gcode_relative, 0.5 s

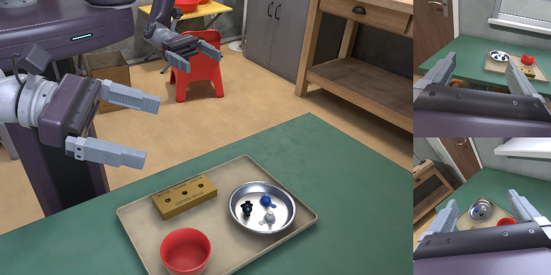R 511 22 274, 59 75 -29, 73 -65 -19, 94. L 194 355 182, 100 4 -7, 4 -100 -4, 94. Camera 860 -134 531, -64 49 -59, 61 80 0

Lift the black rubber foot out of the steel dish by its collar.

T1 G91 G1 X0.5 Y7.4 Z-9.5 A4.1 B8.2 C-1.2 S37.6
T2 G91 G1 X11.1 Y-3.2 Z1.5 A15.9 B5.0 C-8.5 S26.0
